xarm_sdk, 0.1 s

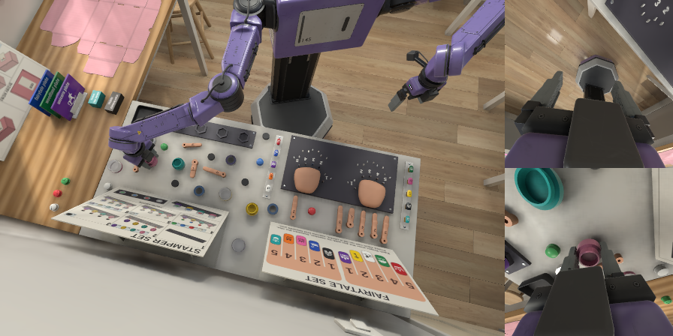R 417 -678 25, 0 0 -100, 80 -59 0, 42. L 400 228 165, 0 0 -100, 13 -99 0, 94. Base. Camera 793 -324 984, -29 2 -96, 14 99 -3
right.set_servo_cartesian([416.7, -677.7, 25.1, -180.0, 0.0, 53.5])
right.set_gripper_position(382)
left.set_servo_cartesian([399.7, 227.9, 165.2, 179.8, -0.1, 7.5])
left.set_gripper_position(850)
base.move(0.0, 0.0, 0.0)

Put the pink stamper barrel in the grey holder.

right.set_servo_cartesian([416.0, -677.1, 25.0, -180.0, 0.0, 53.6])
right.set_gripper_position(291)
left.set_servo_cartesian([399.7, 227.8, 165.3, 179.8, -0.1, 7.6])
